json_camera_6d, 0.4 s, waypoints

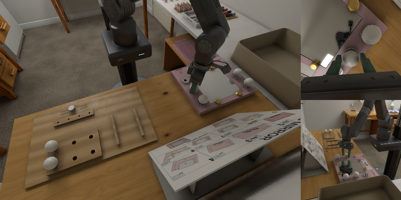R 200 -60 647, 2 59 81, -44 73 -52, 48. Base. Camera 553, -3 -59 -81
{"arm": {"position": [0.200, -0.060, 0.647], "rotation": [0.898, 0.342, -0.276, -0.439, 0.732, -0.521], "gripper": 0.048}, "base": [0.000, 0.000, 0.000]}

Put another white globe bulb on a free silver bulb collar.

{"arm": {"position": [0.188, -0.085, 0.605], "rotation": [0.914, 0.315, -0.255, -0.404, 0.745, -0.531], "gripper": 0.048}, "base": [0.000, 0.000, 0.000]}
